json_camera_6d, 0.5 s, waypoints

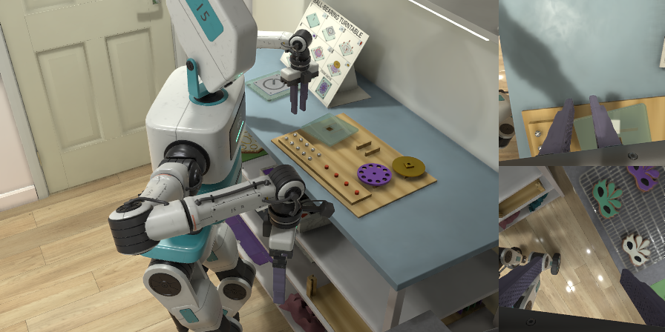R 76 240 1322, 2 79 61, -18 60 -78, 128. L 172 -202 2092, 2 79 61, 83 -35 43, 26. Base. Camera 1194, -2 -79 -61
{"right": {"position": [0.076, 0.240, 1.322], "rotation": [0.983, 0.099, -0.154, -0.182, 0.602, -0.778], "gripper": 0.128}, "left": {"position": [0.172, -0.202, 2.092], "rotation": [-0.555, -0.501, 0.664, 0.832, -0.351, 0.430], "gripper": 0.026}, "base": [0.000, 0.000, 0.000]}

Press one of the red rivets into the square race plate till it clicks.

{"right": {"position": [0.076, 0.240, 1.322], "rotation": [0.983, 0.099, -0.154, -0.182, 0.602, -0.777], "gripper": 0.128}, "left": {"position": [0.226, -0.087, 1.940], "rotation": [-0.553, -0.495, 0.670, 0.833, -0.349, 0.430], "gripper": 0.026}, "base": [0.000, 0.000, 0.000]}
